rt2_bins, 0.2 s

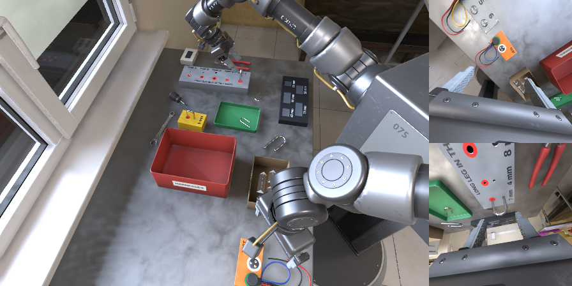R 178 -684 122, -49 37 -79, -61 -79 0, 63. L 457 -17 258, 0 0 -100, 0 -100 0, 110. Camera 623 72 846, -22 -51 -83, -90 44 -4

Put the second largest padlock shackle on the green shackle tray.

0 124 131 113 128 128 128 109 128 128 128 128 128 128 0
